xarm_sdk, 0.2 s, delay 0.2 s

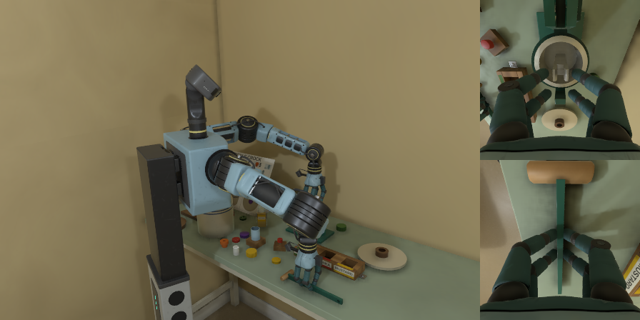R 304 -293 16, 0 0 -100, 94 35 0, 2, tips 18 -9 130, 19 10 130, -19 9 131, -19 -9 131. L 549 -6 158, 0 0 -100, 94 34 0, 32, tips 19 25 131, 19 -24 131, -19 -21 130, -19 21 130. Base. Camera -322 -1136 778, 41 87 -29, 90 -44 -5
right.set_servo_cartesian([303.7, -293.2, 15.8, 180.0, -0.1, 110.5])
right.set_gripper_position(19)
right.move_thumb(18.4, -8.9, 130.0)
right.move_index(18.6, 9.8, 130.3)
right.move_middle(-18.6, 9.3, 130.8)
right.move_ring(-18.6, -9.4, 130.6)
left.set_servo_cartesian([549.1, -6.1, 157.7, -179.8, 0.0, 109.8])
left.set_gripper_position(245)
left.move_thumb(18.6, 24.5, 130.7)
left.move_index(18.6, -23.9, 130.9)
left.move_middle(-18.6, -21.4, 130.2)
left.move_ring(-18.6, 21.4, 130.0)
base.move(0.0, 0.0, 0.0)

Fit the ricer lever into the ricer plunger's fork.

right.set_servo_cartesian([304.9, -292.8, 28.2, 180.0, -0.2, 110.0])
right.set_gripper_position(0)
right.move_thumb(18.3, 10.7, 119.0)
right.move_index(18.6, -19.8, 110.9)
right.move_middle(-18.6, -21.5, 110.4)
right.move_ring(-18.6, 20.3, 111.2)
left.set_servo_cartesian([549.4, -5.6, 169.3, -179.8, 0.0, 109.8])
left.set_gripper_position(289)
left.move_thumb(18.6, 28.9, 130.4)
left.move_index(18.6, -29.0, 130.9)
left.move_middle(-18.6, -28.9, 130.7)
left.move_ring(-18.6, 29.0, 130.9)
